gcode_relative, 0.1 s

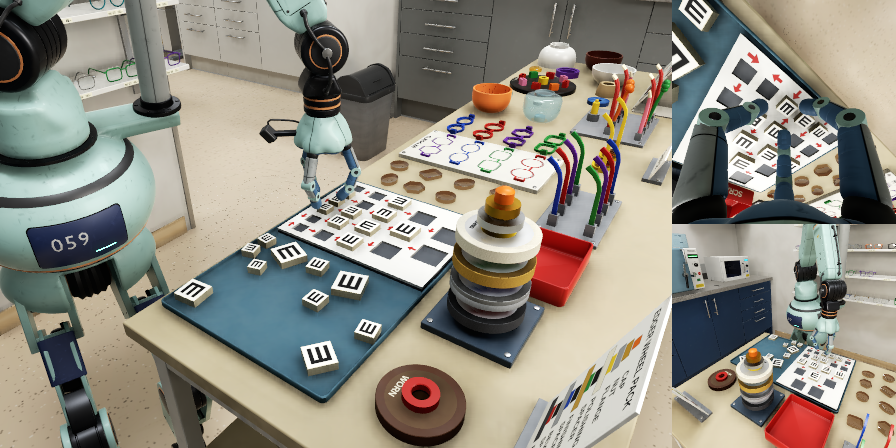R 227 379 51, 0 -1 -100, -49 87 0, 41, tips 0 -29 147, 25 14 147, -25 14 147. Base. Camera 905 -59 485, -70 48 -52, 57 82 -2

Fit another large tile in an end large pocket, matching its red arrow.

G91 G1 X5.3 Y-16.0 Z1.2 A0.0 B0.0 C-1.7 S50.3
